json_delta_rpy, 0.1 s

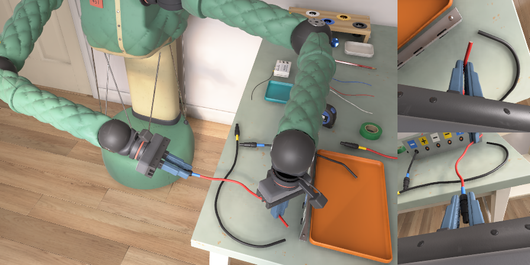R 692 539 37, -5 93 -36, 100 6 0, 14. L 735 794 39, 0 0 -100, 73 -69 0, 5. Camera 1258 791 761, -68 -26 -69, -35 94 -1

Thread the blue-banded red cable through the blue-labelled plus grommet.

{"right": {"position": {"x": 2.4, "y": -4.4, "z": 0.0}, "grip": 0.00}, "left": {"position": {"x": -7.3, "y": -0.5, "z": 0.0}, "rotation": {"roll": 0.0, "pitch": 0.0, "yaw": 8.2}, "grip": 0.00}}
